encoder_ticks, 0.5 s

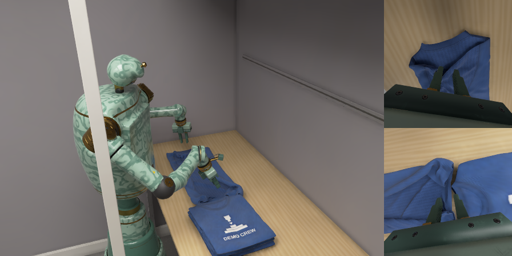R joints 50 5 -77 88 57 -90 71, 436 91 117, 35 26 -90, 56 -83 -2, 28. L joints -43 36 44 114 81 -101 105, 172 559 106, 9 8 -99, 100 -1 9, 25. Torso joints 427. Base. Camera 653 -1358 1072, -20 89 -41, 98 20 -4
2622,2099,1172,3052,2691,1022,2855,28,1555,2461,2549,3348,2973,897,3248,25,427,0,0,2048

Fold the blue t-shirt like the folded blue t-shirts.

2626,2027,1161,2925,2642,1113,2797,28,1606,2526,2535,3229,3042,854,3438,25,428,0,0,2048
